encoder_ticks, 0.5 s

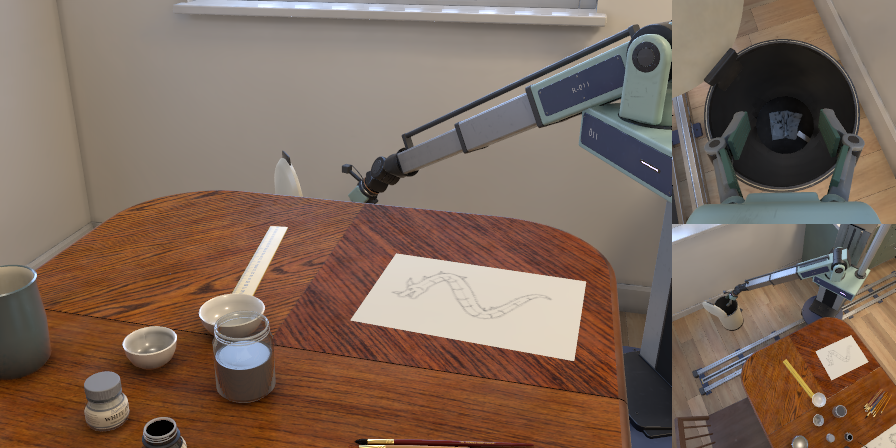R joints 63 60 230 239 33 -23 135, 523 -827 406, 48 -47 -74, -70 -71 0, 78. Torso joints 545. Camera 936 1279 1311, -17 -90 -40, -98 19 -1
2767,2735,230,239,2422,1783,3587,78,545

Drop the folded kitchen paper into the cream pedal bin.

2774,2796,195,203,2367,1727,3644,89,545
